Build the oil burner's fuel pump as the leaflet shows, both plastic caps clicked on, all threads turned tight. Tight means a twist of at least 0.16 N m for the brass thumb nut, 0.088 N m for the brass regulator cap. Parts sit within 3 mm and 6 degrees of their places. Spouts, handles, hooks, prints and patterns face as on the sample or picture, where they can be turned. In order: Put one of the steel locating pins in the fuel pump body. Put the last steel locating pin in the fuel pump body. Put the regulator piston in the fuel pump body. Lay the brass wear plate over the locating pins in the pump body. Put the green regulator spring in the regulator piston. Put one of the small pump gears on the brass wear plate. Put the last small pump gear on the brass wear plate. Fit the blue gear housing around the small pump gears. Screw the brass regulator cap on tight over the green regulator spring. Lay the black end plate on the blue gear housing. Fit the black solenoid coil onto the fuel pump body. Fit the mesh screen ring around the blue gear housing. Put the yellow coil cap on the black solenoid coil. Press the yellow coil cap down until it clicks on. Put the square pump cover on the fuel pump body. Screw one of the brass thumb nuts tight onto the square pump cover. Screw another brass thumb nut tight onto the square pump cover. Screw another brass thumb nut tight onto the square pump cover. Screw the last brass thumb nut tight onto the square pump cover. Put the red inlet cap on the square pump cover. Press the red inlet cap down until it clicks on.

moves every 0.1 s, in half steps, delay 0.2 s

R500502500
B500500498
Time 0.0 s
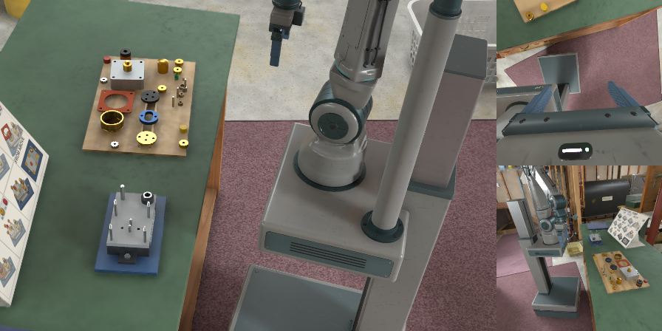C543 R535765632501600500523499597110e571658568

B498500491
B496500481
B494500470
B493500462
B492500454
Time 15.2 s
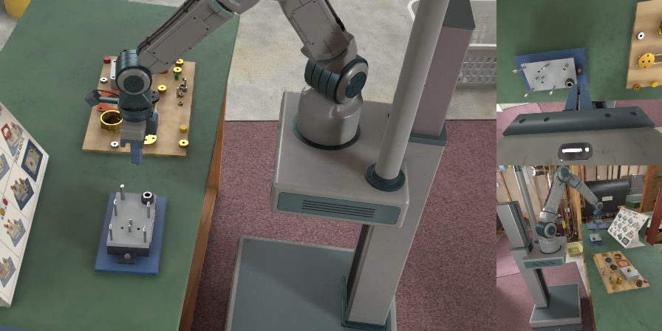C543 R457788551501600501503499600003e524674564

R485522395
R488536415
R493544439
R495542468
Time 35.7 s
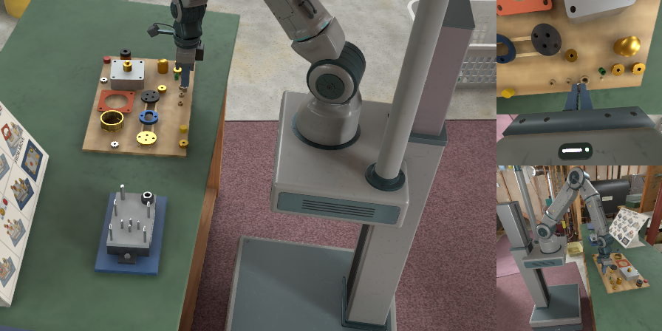C543 R477816660500600500500500600004e504683620

R500496500
R500484500500500500507
R499474492
R498470477
R496472453
R491474422
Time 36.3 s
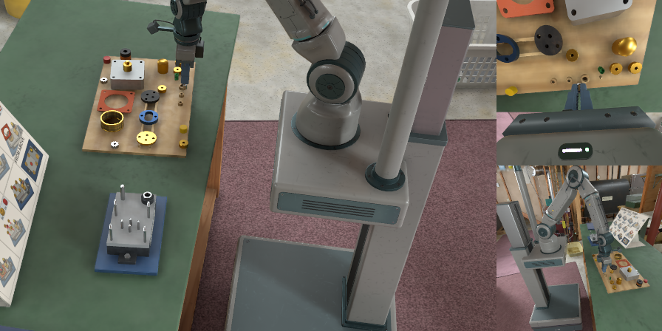C543 R477813659500600500500500600004e505682619

R490476402
R489478393499500498500
R488480390
R488482390e527480427
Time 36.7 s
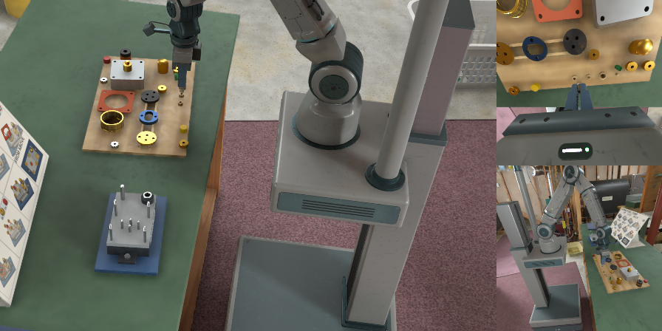C543 R476807645499600500500500600004e510676608

R487484388
R489486387
R488486390
R490486389
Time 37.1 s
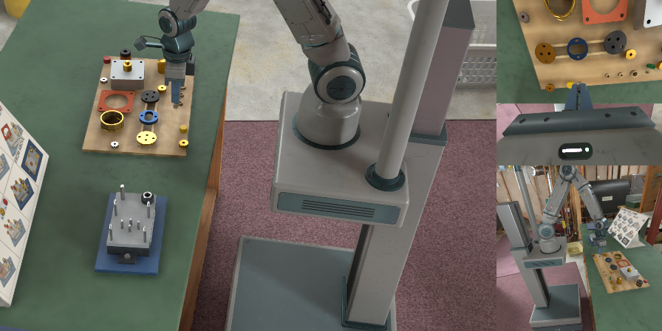C543 R473802623500600500500500600004e514672594

R487486388
R487488388
R487490388
R488490390
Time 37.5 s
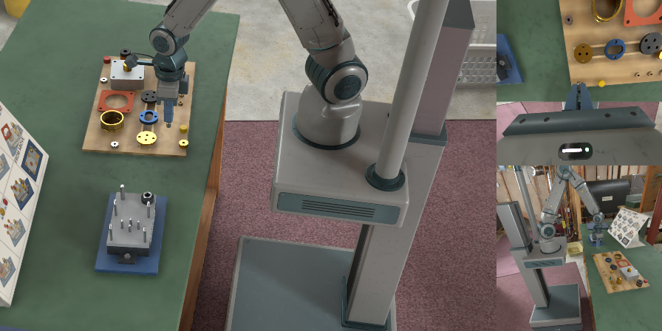C543 R470799600500600500500500600004e520670583

R487490388e519504446
R487492388499500498500e516508445
R487496388
R488498391
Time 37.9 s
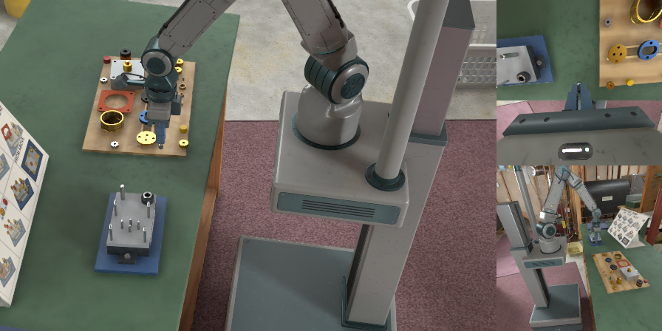C543 R468796577500600500500500600004e524671573

R490500402
R491502416
R493508439
R494510460
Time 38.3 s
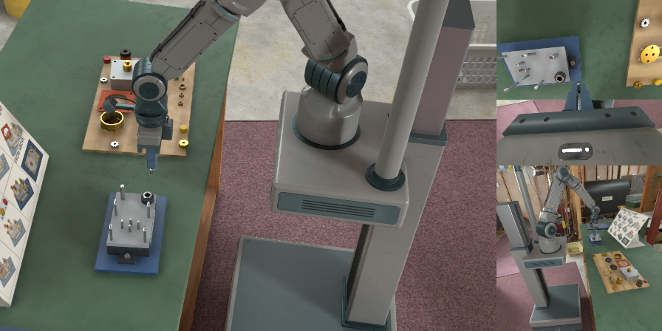C543 R465795555501600500500500600004e525674562

R496510478
R498508490
hold
hold
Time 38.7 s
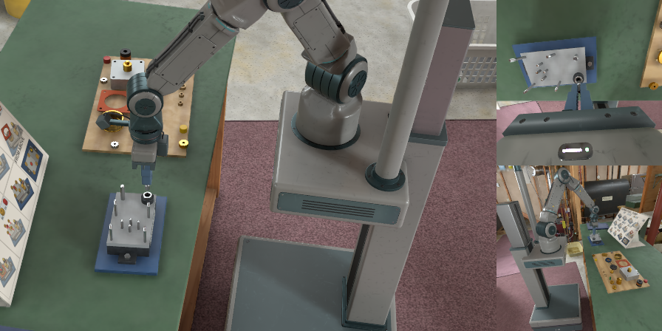C543 R464797546501600500500500600004e525676558

hold
R501510502501500502500
R501518502501500504500
R501520502
R500516500
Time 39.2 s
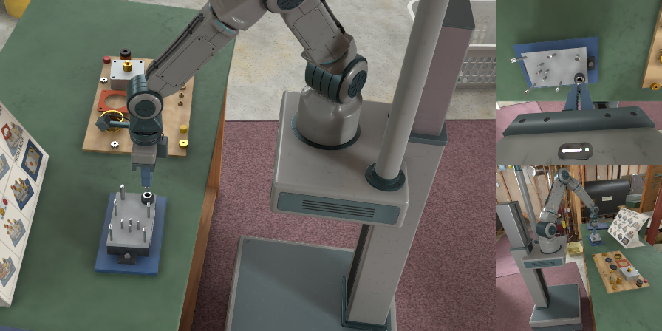C543 R464798545500600500500500600004e524677557

R500518500
R500522500
R501524502
R501522502
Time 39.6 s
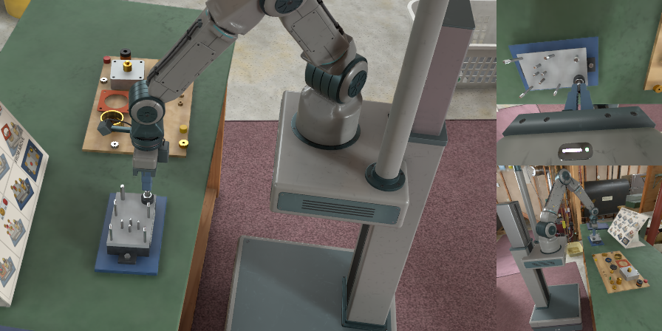C543 R464801545499600501500499600004e523678556

R500514500
hold
hold
hold
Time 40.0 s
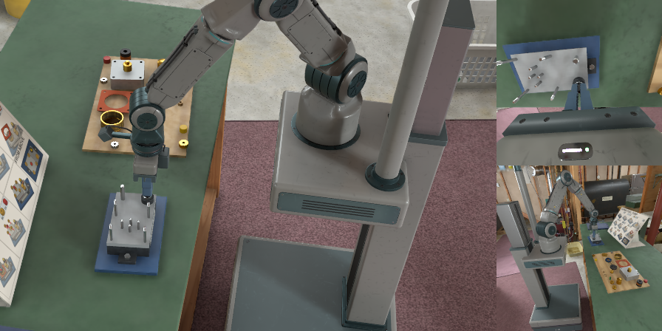C543 R464805546499600501500499600004e521680555

R500502500500500500510
R500502500500500500509
hold
hold
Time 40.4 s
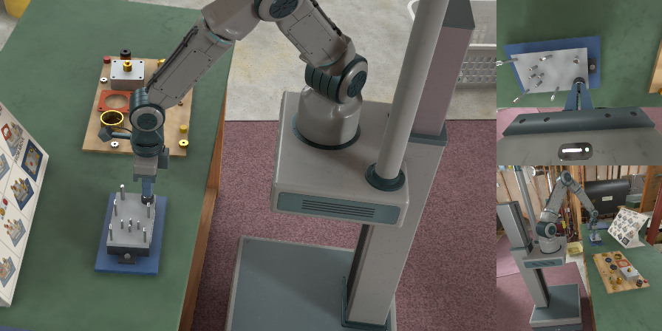C543 R464805545499600501500499600014e521680555

R501496502
R501486502
R499474504
R498466511
R495470534500498500540e516480522
